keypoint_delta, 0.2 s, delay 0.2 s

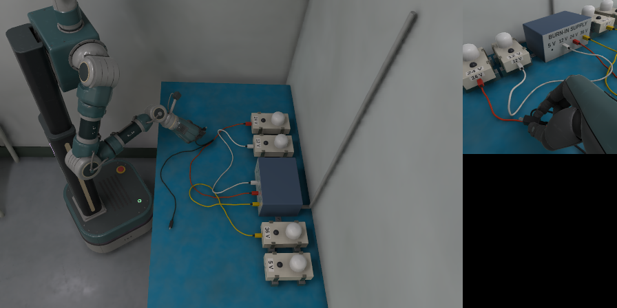R -1 1389 1058, 48 73 48, 71 -1 -70, 0, tips 16 36 124, 16 57 125, 7 45 62, -10 43 56, -22 42 51. Base. Camera 2224, 7 82 56, 100 -9 0

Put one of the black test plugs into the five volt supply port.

R547500440537499462523499463t502516494i503483493m500500501r500500500l501500500 B500500500
